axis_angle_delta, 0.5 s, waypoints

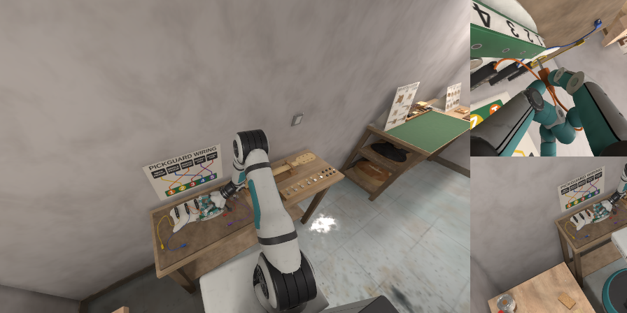R 504 150 924, -6 85 -52, -10 51 85, 38, tips 0 28 100, 10 -1 149, 16 21 108, -16 22 108, -12 -2 150. Base. Camera 20 155 1742, 69 -28 -67, -38 -93 0

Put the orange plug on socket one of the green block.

position: 0.0 -0.1 -0.4; rotation: 0.31 -0.73 0.61 1.7; gripper: 3.8; thumb: 0.0 0.0 0.0; index: -1.3 0.2 -0.7; middle: 0.0 0.0 0.0; ring: 0.0 0.0 0.0; little: 1.3 0.1 -0.7
